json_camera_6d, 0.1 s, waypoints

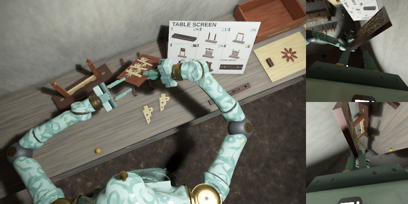R -25 -111 970, -90 3 43, 34 67 66, 10. L -110 -69 954, 86 -51 4, -49 -85 -17, 40. Base. Camera 1212, 0 -26 -96
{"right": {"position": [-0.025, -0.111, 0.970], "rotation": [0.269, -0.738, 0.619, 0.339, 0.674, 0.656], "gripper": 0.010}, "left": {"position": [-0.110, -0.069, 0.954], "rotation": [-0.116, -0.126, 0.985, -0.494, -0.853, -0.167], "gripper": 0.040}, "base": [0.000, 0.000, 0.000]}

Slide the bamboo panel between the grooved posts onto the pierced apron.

{"right": {"position": [-0.005, -0.101, 0.910], "rotation": [0.143, -0.669, 0.729, 0.401, 0.713, 0.575], "gripper": 0.000}, "left": {"position": [-0.115, -0.100, 0.993], "rotation": [-0.090, -0.538, 0.838, -0.402, -0.750, -0.525], "gripper": 0.040}, "base": [0.000, 0.000, 0.000]}
